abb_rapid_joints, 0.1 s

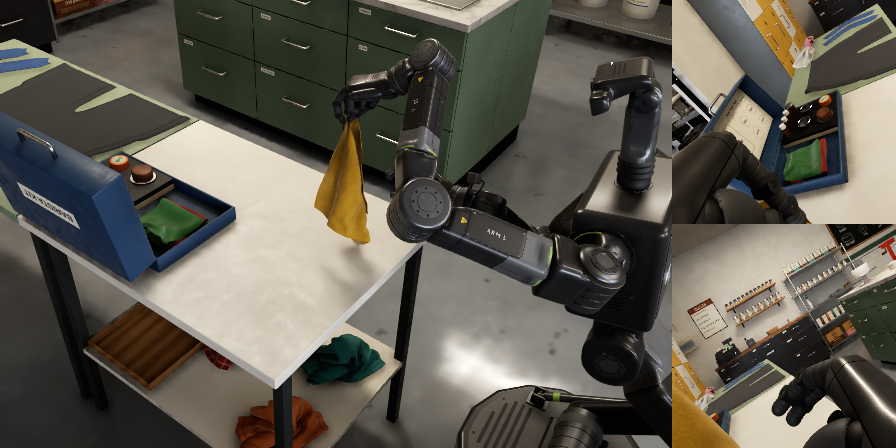R joints 34 -1 -47 119 -46 -70 111, 540 32 159, 80 56 -21, 60 -75 30, 42, tips 15 18 124, 24 75 125, 6 75 125, -10 40 66, -21 39 59. L joints 117 24 -66 86 52 -104 67, 606 121 352, 28 1 -96, -92 -30 -26, 0, tips 10 -55 119, 22 -43 123, 4 -67 126, -10 -43 56, -22 -42 51. Torso joints 180. Base. Camera 2 1226 1044, 40 -68 -61, -85 -52 3
T_ROB_R: MoveAbsJ [33.6,-1.2,-46.8,119.1,-46.4,-69.5,110.8], vmax, fine, tool0;
T_ROB_R: g_MoveTo 42.4;
T_ROB_R: Set_thumb [15.3,17.8,124.4];
T_ROB_R: Set_index [23.5,75.3,125.5];
T_ROB_R: Set_middle [6.3,75.2,125.0];
T_ROB_R: Set_ring [-9.8,40.1,66.2];
T_ROB_R: Set_little [-21.3,39.3,59.4];
T_ROB_L: MoveAbsJ [117.4,23.7,-66.1,86.4,52.2,-104.1,67.1], vmax, fine, tool0;
T_ROB_L: g_MoveTo 0.0;
T_ROB_L: Set_thumb [10.3,-55.3,119.0];
T_ROB_L: Set_index [21.5,-42.5,122.9];
T_ROB_L: Set_middle [3.6,-67.4,126.3];
T_ROB_L: Set_ring [-10.3,-43.2,55.9];
T_ROB_L: Set_little [-22.0,-42.2,50.9];
Set_torso [179.5];
Set_base [0.0,0.0,0.0];

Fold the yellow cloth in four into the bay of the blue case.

T_ROB_R: MoveAbsJ [35.2,0.8,-47.9,119.5,-44.6,-70.4,112.2], vmax, fine, tool0;
T_ROB_R: g_MoveTo 42.2;
T_ROB_R: Set_thumb [15.3,17.6,124.5];
T_ROB_R: Set_index [23.6,76.0,125.5];
T_ROB_R: Set_middle [6.4,76.1,125.1];
T_ROB_R: Set_ring [-9.8,39.9,65.6];
T_ROB_R: Set_little [-21.0,38.7,59.1];
T_ROB_L: MoveAbsJ [116.4,26.2,-64.3,87.9,54.9,-100.5,61.6], vmax, fine, tool0;
T_ROB_L: Set_thumb [17.2,-64.5,114.8];
T_ROB_L: Set_index [20.2,-37.2,120.7];
T_ROB_L: Set_middle [4.0,-59.5,123.3];
T_ROB_L: Set_ring [-10.6,-42.9,55.6];
T_ROB_L: Set_little [-21.6,-42.1,50.8];
Set_base [0.1,0.0,0.0];
